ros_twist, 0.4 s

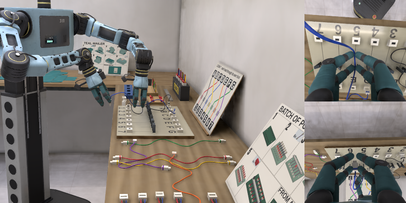R 415 -20 129, 38 26 -89, -54 84 2, 4, tips 19 -10 131, 19 10 131, -19 13 132, -19 -13 132. L 518 98 104, -6 -5 -100, -58 81 -1, 1, tips 18 6 130, 19 -10 131, -19 -9 130, -19 8 130. Base. Camera 1314 -1292 509, -45 86 -24, 88 47 3

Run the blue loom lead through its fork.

right_twist: {linear: {x: -0.024, y: 0.256, z: -0.014}, angular: {x: 0.05, y: 0.04, z: 0.02}}
right_gripper: {position: 0.004}
right_thumb: {thumb_x: 0.000, thumb_y: 0.000, thumb_z: 0.000}
right_index: {index_x: 0.000, index_y: 0.000, index_z: 0.000}
right_middle: {middle_x: 0.000, middle_y: 0.000, middle_z: 0.000}
right_ring: {ring_x: 0.000, ring_y: 0.000, ring_z: 0.000}
left_twist: {linear: {x: -0.024, y: 0.192, z: -0.001}, angular: {x: 0.06, y: -0.07, z: -0.07}}
left_gripper: {position: 0.000}
left_thumb: {thumb_x: 0.000, thumb_y: 0.000, thumb_z: 0.000}
left_index: {index_x: 0.000, index_y: 0.000, index_z: 0.000}
left_middle: {middle_x: 0.000, middle_y: 0.000, middle_z: 0.000}
left_ring: {ring_x: 0.000, ring_y: 0.000, ring_z: 0.000}
cmd_vel: {linear: {x: 0.000, y: 0.000}, angular: {z: 0.000}}
